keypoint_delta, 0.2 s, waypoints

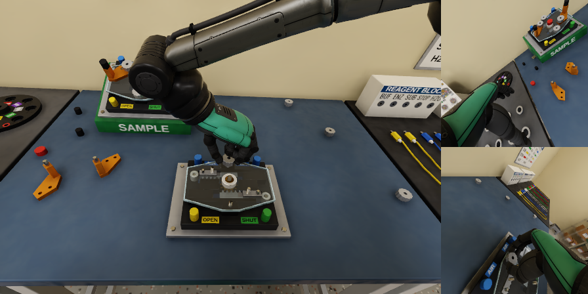R 33 308 298, 3 100 1, 99 -3 17, 20, tips 15 30 124, 24 64 125, 6 65 124, -10 43 55, -22 42 51. L -441 226 212, 0 100 0, 10 0 -100, 96, tips 15 12 123, 21 -106 124, 4 -106 125, -13 -107 122, -28 -104 102. Base. Head -16 32. Camera 380, 4 69 73, 100 -6 0

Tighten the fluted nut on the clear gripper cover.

R500499499496500496503500505t500499500i501501500m500501500r500499500l501499500 L500500499t500500500m500500500 E499500
